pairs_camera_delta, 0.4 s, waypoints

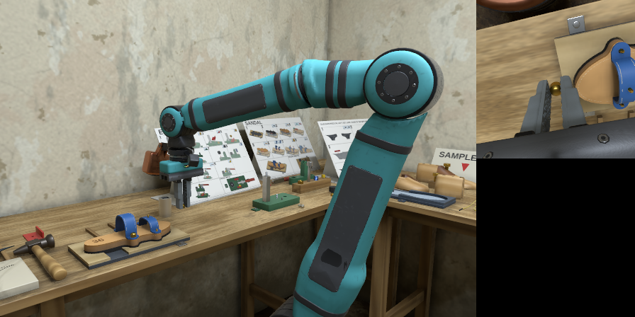R -150 122 1043, 1 98 18, -74 13 -66, 13. Camera 386, 0 -99 -17

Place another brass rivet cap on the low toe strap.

position x=-56 y=+9 z=-66 rotation rx=-0.4 ry=+0.9 rz=+0.8 grip=-13
